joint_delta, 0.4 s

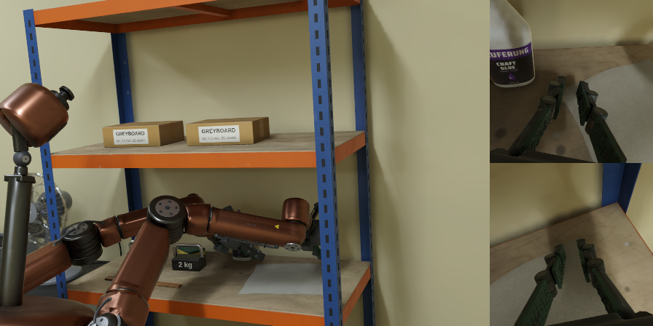R joints 138 18 127 87 106 56 100, 871 -522 51, 74 -7 -67, -10 -99 0, 22. L joints 124 11 -76 37 -105 53 -144, 850 -298 42, 72 -33 -60, -42 -91 -1, 21. Torso joints 170. Camera -779 -1003 603, 90 40 -14, 39 -92 -7

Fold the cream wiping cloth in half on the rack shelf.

R457541480363405518630500 L497502497506492486513500
